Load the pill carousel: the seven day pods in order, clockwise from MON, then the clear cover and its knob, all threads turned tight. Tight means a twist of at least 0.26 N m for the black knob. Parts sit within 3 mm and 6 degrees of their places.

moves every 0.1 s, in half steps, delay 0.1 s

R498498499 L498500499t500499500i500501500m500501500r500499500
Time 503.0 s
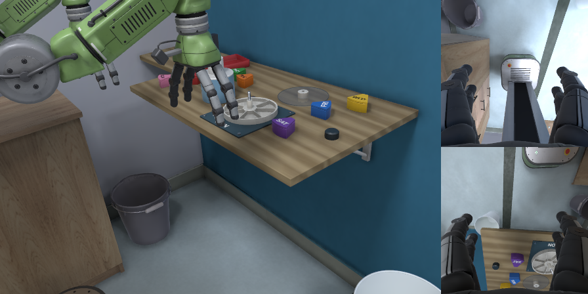C529 R483575424500600500434500575126t518426647i518574647m482574647r482426647e417540397 L409575490500600500566500425126t518574647i518426647m482426647r482574647e342540466

Rt500506500i500494500m500494500r500506500 L495502506t500494500i500506500m500506500r500494500
Rt500512500i500489500m500489500r500511500 L491506518t500488500i500512500m500512500r500488500
Rt500511500i500489500m500489500r500511500 L486512542t500489500i500512500m500512500r500488500
Rt500509499i500489499m500489499r500511499 L478522566t500491500i500511500m500511500r500489500
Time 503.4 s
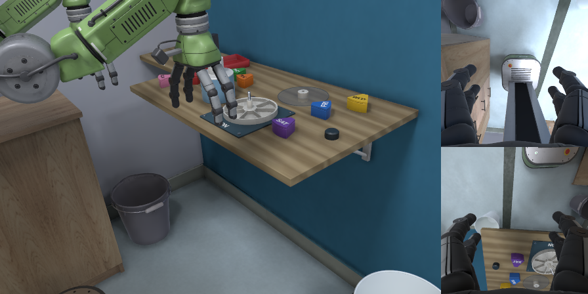C529 R483575424500600500434500575114t518435647i518565647m482565647r482435647e417540397 L408576493500600500567500425114t518565647i518435647m482435647r482565647e341541466

Rt500506500i500489500m500489500r500511500 L471530588t500494500i500511500m500511500r500489500
Rt500505500i500489500m500489500r500511500 L467536603t500495500i500511500m500511500r500489500
Rt500506500i500488500m500488500r500512500 L464538611t500495500i500511500m500511500r500489500
Rt500507500i500489500m500489500r500511500 L463538612t500493500i500511500m500511500r500489500e515508534
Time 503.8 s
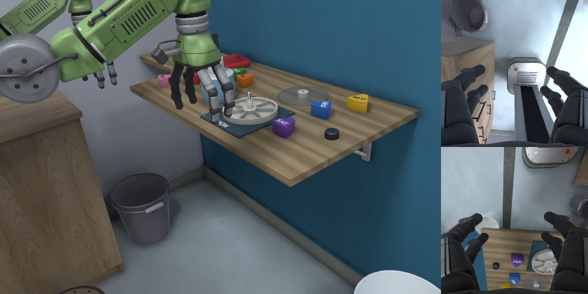C529 R483575424500600500434500575093t518443647i518553647m482553647r482447647e417540397 L402583514500600499567499425093t518557647i518448647m482448647r482552647e343544470

Rt500508500i500489500m500489500r500511500 L464538611t500492500i500511500m500511500r500489500e515498539
Rt500508500i500488500m500488500r500512500 L464540611t500491500i500512500m500512500r500488500e518500546
Rt500508500i500495500m500495500r500505500 L466536605t500491500i500505500m500505500r500495500
Rt500509500i500495500m500495500r500505500 L470530593t500491500i500505500m500505500r500495500
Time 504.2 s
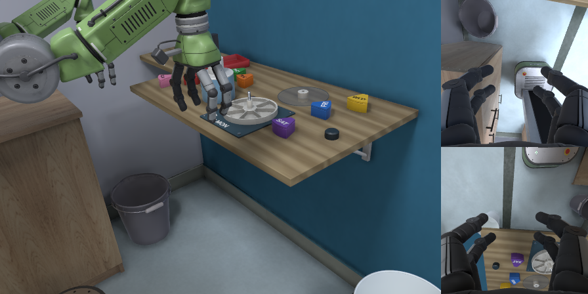C529 R483575424500600500434500575070t518453647i518539647m482539647r482461647e417540396 L395592538500600499567499425070t518547647i518461647m482461647r482539647e347545479

Rt500509500i500496500m500496500r500504500 L477522570t500492500i500504500m500504500r500496500
Rt500501500i500499500m500499500r500501500 L485514544t500500499i500502500m500502500r500498500
Rt500509499i500483497m500483497r500517497 L492506521t500490499i500517497m500517497r500483497
Rt500503500i500499500m500499500r500501500 L497502508t500497500i500501500m500501500r500499500
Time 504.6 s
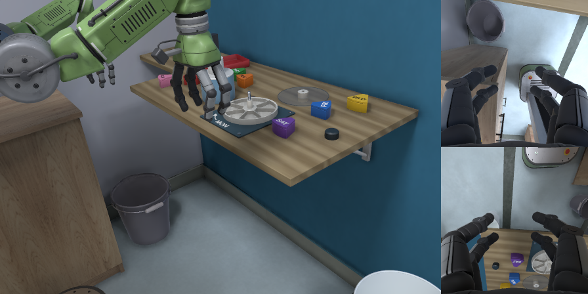C529 R483575424500600500434500575060t518460647i518536647m482536647r482464647e416540396 L390597552500600499567499425060t518540647i518464647m482464647r482536647e349546488

Rt500508499i500491498m500491498r500509498 Lt500495500
R498500499t500501500i500507501m500507501r500493501 Li500493501m500493501r500507501
L500498497
Ri500506501m500506501r500494501
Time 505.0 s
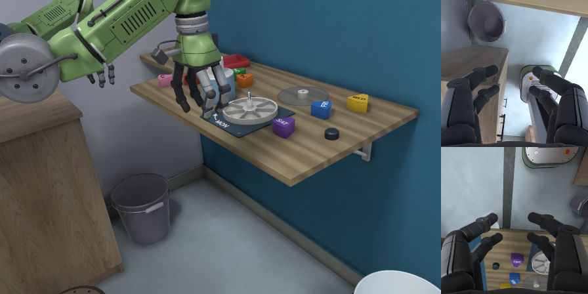C529 R483575424500600500434500575048t518467646i518530646m482530646r482470646e416540397 L390597553500600500566500425052t518535646i518466647m482466647r482534647e349546488

hold
R497498498 L497498498
Rt500499500
hold
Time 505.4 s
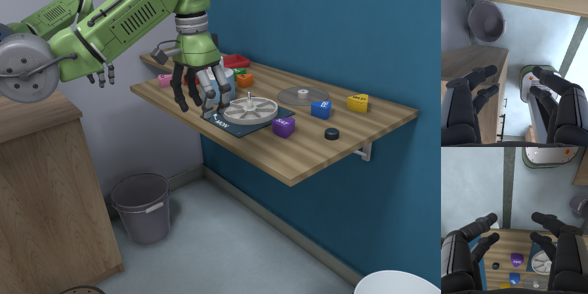C529 R483575424500600500434500575052t518466646i518534647m482534647r482466647e416540396 L390597552500600500567500425053t518534646i518465647m482465647r482535647e349546488

R498498499 L500498497
hold
L498498499 B501500500
B506497501
B514493502
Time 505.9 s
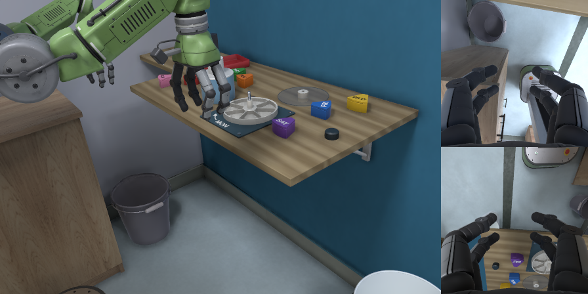C529 R483575424500600500434500575053t518465646i518534647m482534647r482466647e416540397 L390597552500600500567500425053t518534646i518465647m482465647r482535647e349546488

B523488504
B532484505
B540480506
B546478506
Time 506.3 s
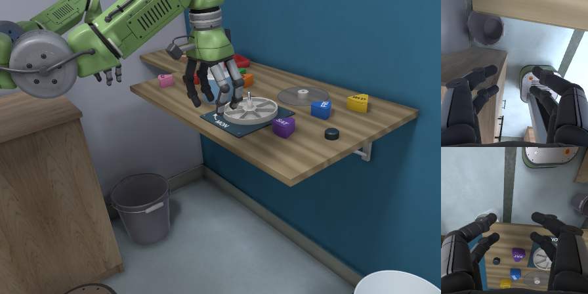C529 R492574428501600500433500574053t518465646i518534647m482534647r482466647e427540400 L398596555501600500567500426053t518534646i518465647m482465647r482535647e359546491

B551476507
B553474508
B554474508
B553474508
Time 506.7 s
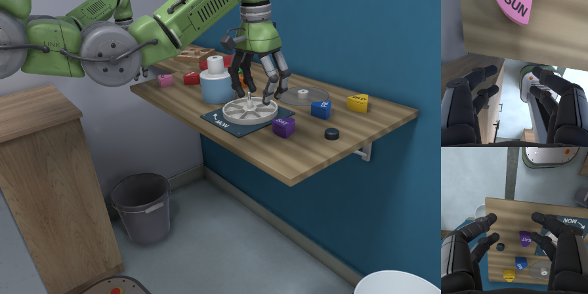C529 R516575438500600500431500573053t518465646i518534647m482534647r482466647e450540408 L419597563500600500569500428053t518534646i518465647m482465647r482535647e380546498

B551475507
B547477507
B541480506
B533484505
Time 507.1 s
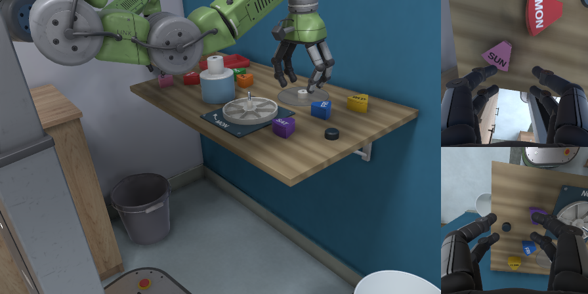C529 R540575449500600500430500571053t518465646i518534647m482534647r482466647e475540417 L440597572500600500571500429053t518534646i518465647m482465647r482535647e402546505

B525488504
B517492503
B508496501
hold
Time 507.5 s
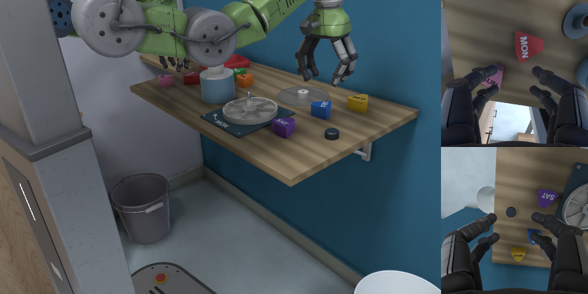C529 R552575455500600500429500570053t518465646i518534647m482534647r482466647e487540422 L451597576500600500571500430053t518534646i518465647m482465647r482535647e414546509

hold
hold
hold
hold
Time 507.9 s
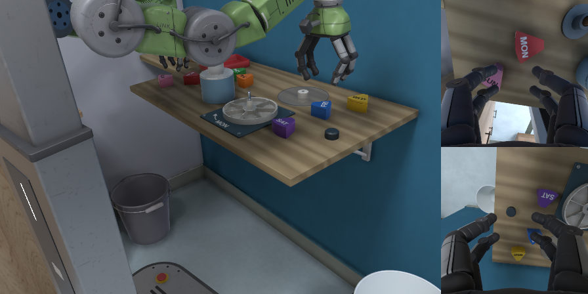C529 R551574455500600500429500570053t518465646i518534647m482534647r482466647e487540423 L451597576500600500571500430053t518534646i518465647m482465647r482535647e414546509

hold
hold
hold
hold
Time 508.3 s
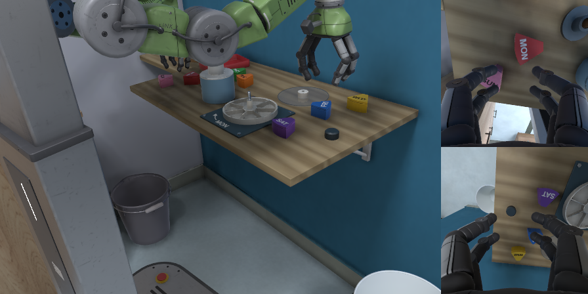C529 R552575455500600500429500570053t518465646i518534647m482534647r482466647e488540423 L451597577500600500571500430053t518534646i518465647m482465647r482535647e414546510

L509502502500498500500
L522506508500492500500
L537510516500482500500
L545512518500474500500
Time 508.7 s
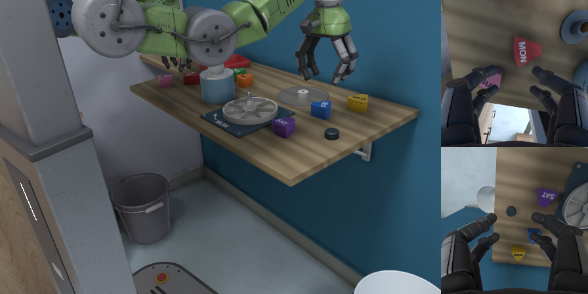C529 R552575455500600500429500570053t518465646i518534647m482534647r482466647e488540423 L453598577500600500573500432053t518534646i518465647m482465647r482535647e416546511

L539510516501478498500
L526504509501488498500
L511500502
hold
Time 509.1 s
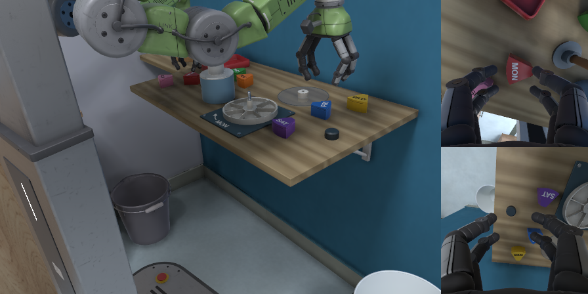C529 R552575455500600500429500570053t518465646i518534647m482534647r482466647e488540423 L462600581500600500583500444053t518534646i518465647m482465647r482535647e421546516

hold
hold
hold
hold
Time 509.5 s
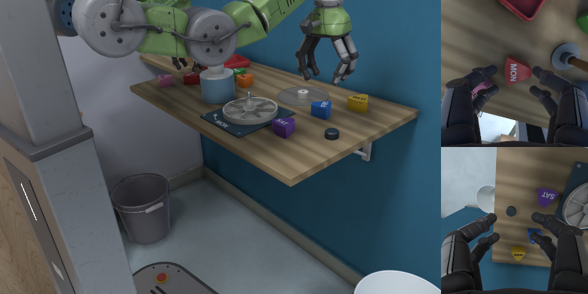C529 R552575455500600500429500570053t518465646i518534647m482534647r482466647e488540423 L462600581500600500583500444053t518534646i518465647m482465647r482535647e421546516

hold
L497500500
hold
hold
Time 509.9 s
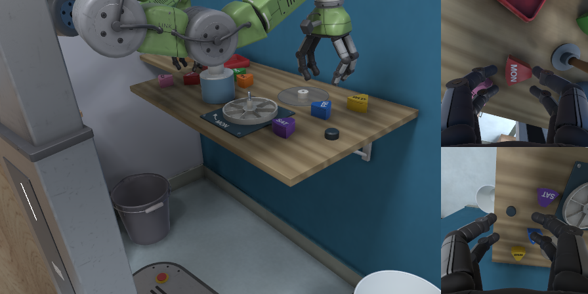C529 R552575455500600500429500570053t518465646i518534647m482534647r482466647e488540423 L462600581500600500583500444053t518534646i518465647m482465647r482535647e421546516

hold
L500508497
L500518497t500498500i500503500m500503500r500497500
L500528497t500492500i500509500m500509500r500491500
L500534500t500499500i500502500m500502500r500498500
